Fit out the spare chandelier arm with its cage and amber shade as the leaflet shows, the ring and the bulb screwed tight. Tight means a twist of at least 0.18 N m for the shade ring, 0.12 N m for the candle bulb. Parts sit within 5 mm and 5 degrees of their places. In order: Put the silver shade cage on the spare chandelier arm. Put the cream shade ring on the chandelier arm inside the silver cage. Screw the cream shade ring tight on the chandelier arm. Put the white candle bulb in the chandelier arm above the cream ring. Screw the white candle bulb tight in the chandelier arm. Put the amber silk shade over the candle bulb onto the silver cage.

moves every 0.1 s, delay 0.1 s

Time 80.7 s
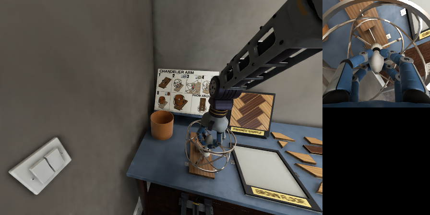C531 R551597339500600500564500423013t519486646i518515645m482512646r482489646e550474266

R500500500500551500500i502488496m502491497r502508497
R500500500500532500500i502488495m502491496r502508496
R500500500500512500500i502488495m502491496r502508496
Ri502488495m502491496r502508496
Ri502488496m502491497r502508497
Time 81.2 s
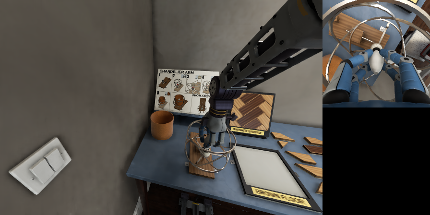C531 R551597339500600500519500402013t519486646i518515645m482512646r482488645e550474266

Rt499507498i501491497m501493498r501506498
Rt500503499i500497499m500498499r500502499
Rt500499500i500501500m500501500r500499500
hold
Rt500499500m500501500r500499500
Ri500501500m500501500r500499500
R500500500t500497500i500503500m500503500r500497500
Rt499495500i500506500m500508500r500493500
Rt499494499i500507500m500509499r500491500
Rt499496500i500504501m500507500r500494501
R500499500500496500500t500499500m500502500
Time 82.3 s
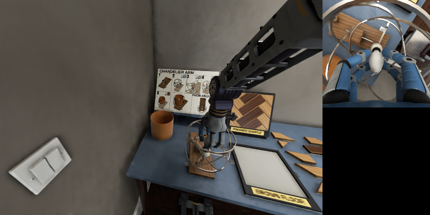C531 R551597339500600500520500402026t518480646i518522646m482519646r482481646e550474266

R501496500500477500500i500499501
R501492500500456500500i500498500
R501494500500446500500i500498500
R500498500500445499500
R500500500500445499500
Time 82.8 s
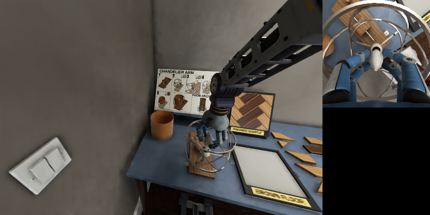C531 R551595339500600500568500427028t518478646i518523647m482522646r482478647e551474265

R500500500500445500500
R500500500500445500500
R500500500500444500500
R500500500500444500500
R500500500500445500500
